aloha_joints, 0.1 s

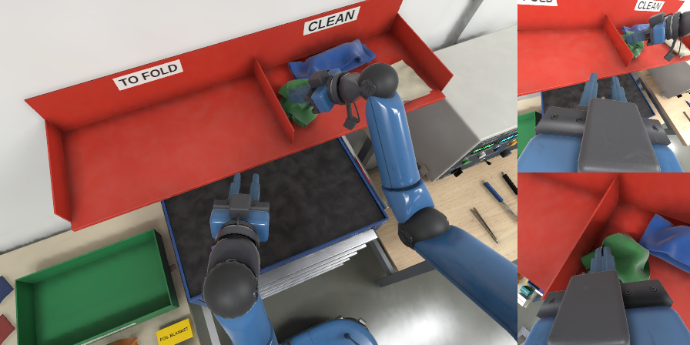R joints -3 50 80 25 -86 -24, 786 -89 376, 62 45 -64, 58 -81 0, 2. L joints -2 26 138 22 -99 -6, 580 118 443, 82 -40 -40, -43 -90 1, 24. Torso joints 844. Base. Camera 336 178 991, 42 -15 -90, -37 -93 -2
[-0.029, 0.455, 2.405, 0.388, -1.727, -0.108, 0.26, -0.049, 0.872, 1.403, 0.429, -1.497, -0.425, 0.02, 0.844, 0.000, 0.000, 0.000]

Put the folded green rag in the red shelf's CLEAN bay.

[-0.028, 0.455, 2.405, 0.389, -1.727, -0.108, 0.26, -0.056, 0.876, 1.391, 0.421, -1.500, -0.419, 0.00, 0.844, 0.000, 0.000, 0.000]
